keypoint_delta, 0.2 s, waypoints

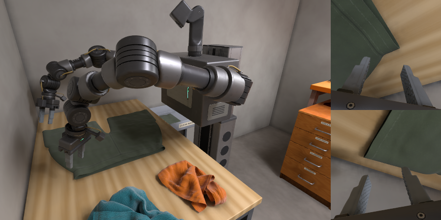R -643 443 891, -11 91 -40, 96 0 -28, 50. L -337 441 563, -24 97 7, -26 0 -97, 50. Base. Camera 1320, 0 39 92, 100 0 0

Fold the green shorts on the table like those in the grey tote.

R495506502499498497500499499 L499507502497498501499499501 B500500500
